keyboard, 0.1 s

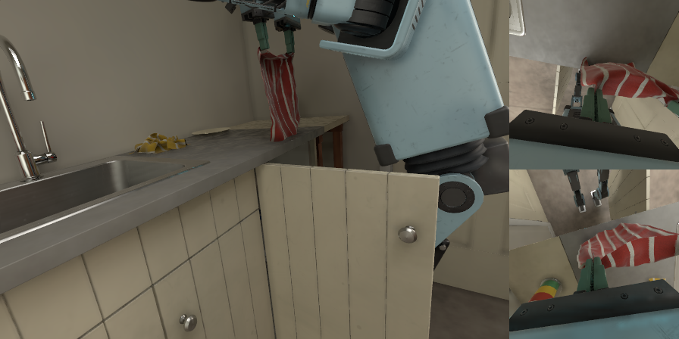R 148 -146 1035, 1 99 -11, -59 -9 -80, 2. L 48 -147 892, 11 99 3, 57 -9 82, 2. Base. Camera 1064, -3 26 96, 99 12 0

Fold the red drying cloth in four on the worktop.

R> d2 r15 s5 k1 l1 x1 L> d2 r15 s5 l1 x2
